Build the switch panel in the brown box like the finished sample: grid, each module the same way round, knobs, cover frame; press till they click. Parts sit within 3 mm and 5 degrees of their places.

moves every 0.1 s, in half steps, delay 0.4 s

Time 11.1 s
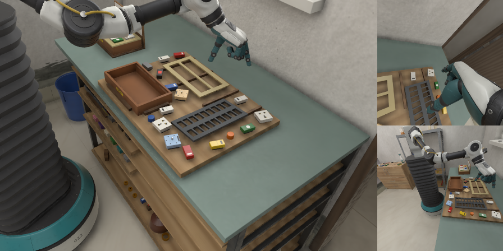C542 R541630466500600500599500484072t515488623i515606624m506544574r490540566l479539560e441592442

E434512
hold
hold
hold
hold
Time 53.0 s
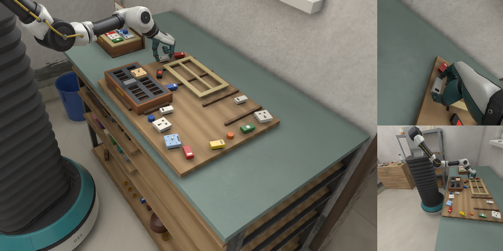C542 R486675548500600500588500547024t515519624i516573625m506544570r490540562l479540556e404621483

R427478423504490514500m500501497l500501498
R417490413504490516500
R417496415504488518500r500501499
R429498427502490516500
R447498445502492512500
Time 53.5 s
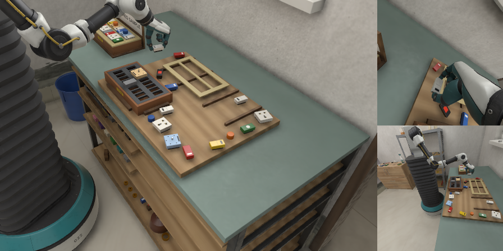C542 R478660540494600503586504551024t515519624i515573625m506544565r490541558l479540553e403625471

R465498467502494508500r499501499l500501500
R480502484
R490508494
R496512500498500502500
R498510502
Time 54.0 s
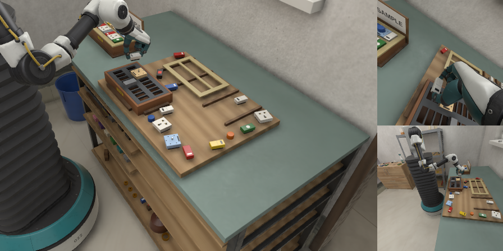C542 R459659520482598505580512558025t516519624i515573625m506545563r490542557l478541551e400626441

R500506502
hold
hold
R498498502
hold
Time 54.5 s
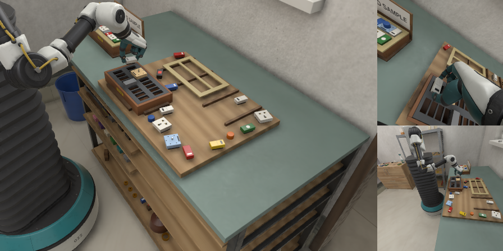C542 R456661517479598504579514559025t516519624i515573625m506545563r490542556l478542551e399625437

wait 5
R498498502
hold
hold
hold
R500506500
R502514500
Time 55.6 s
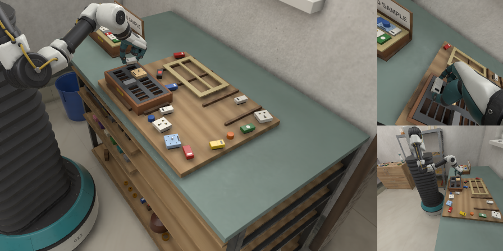C542 R456662517479598504579514559025t516519624i515573625m506545563r490542556l478542551e399626438

R500516500
R500512502
hold
R500500500
hold
R500498500498500498500
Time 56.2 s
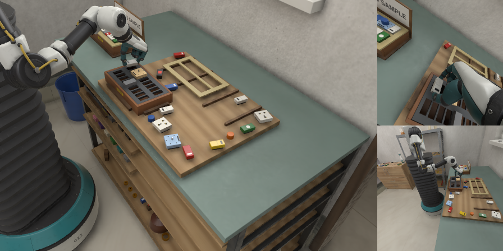C542 R457665517479598504579514559025t516519624i515573625m506545563r490542556l478542551e398626438

R498498504492500494500
R496500506488500490500
R496500508486500490500
R496500506486500490500
R496500504
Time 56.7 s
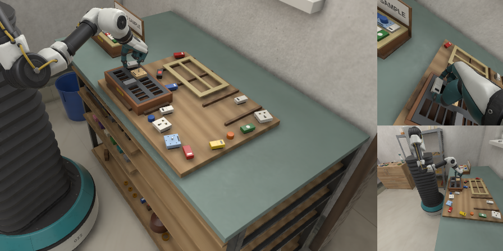C542 R457666517480598504579514559025t516519624i515573625m506545563r490542556l478542551e398626438

hold
hold
hold
Rt501510498i501490498
Rt499500500i500499500
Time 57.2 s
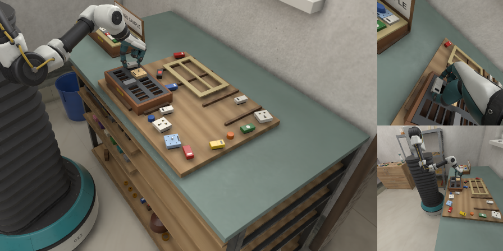C542 R457666518487599494580514558025t516519624i515573625m506545563r490542556l478542551e392629447

R498496502t500498500i500502500
Rt500497500i500504500
hold
hold
Rt500499500m500500501r500500501
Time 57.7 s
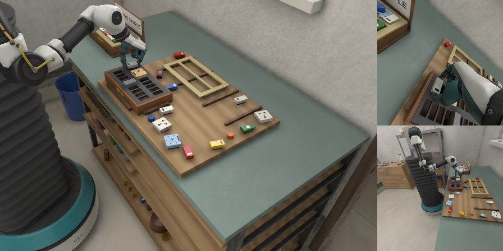C542 R457667518487599494580514558026t515518624i515574625m506545563r490542556l478542551e392629447

hold
R500490502500500498500
R504476504502500496500m500499503r500500502l500499501
R512472512506500492500m500499506r500500504l501497503
R526482522512500482500m500499507r500499504l500499503
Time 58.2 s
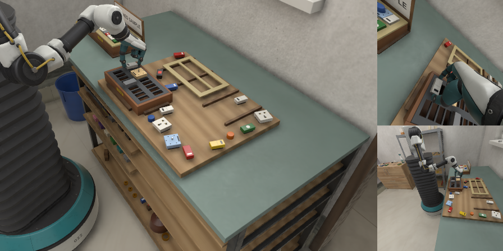C542 R457666518487599494580514558031t515515624i515578625m506545563r490542556l478542551e392629447

R528498522514500482500i500501500m500500506l501499505
R514512512508500490500m500500504r500498504
R502520504m500500503r500499505l501499504
R498520502r500499503
R496520500r500500502
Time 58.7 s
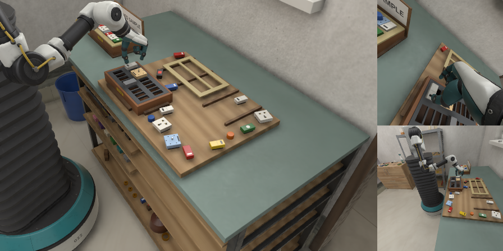C542 R461662521494600498581506558031t515515624i515578625m506543569r490542560l478540554e393629447

R496520498t500502500l500500501
hold
Rt501502501
hold
R502504500500504498500t500505501i500495500
